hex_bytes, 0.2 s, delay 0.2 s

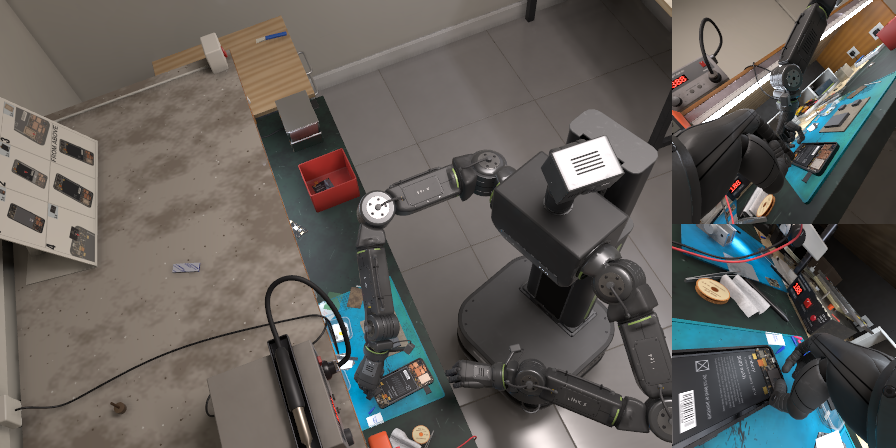R -160 1638 467, -3 100 -6, -44 -7 -89, 4, tips 15 27 90, 15 52 92, 6 36 62, -8 34 55, -18 33 50. L 39 1575 475, -61 79 9, 78 62 -12, 0, tips 18 -37 68, 15 -38 104, 5 -37 63, -8 -34 56, -19 -32 50. Base. Camera 1657, -14 85 51, 99 16 0

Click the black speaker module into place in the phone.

7FD8048277DA82B69DF15800800800800800800800800800800800800800800800800800800800800800FFF800800800800800800800800800800800800800800800800800800
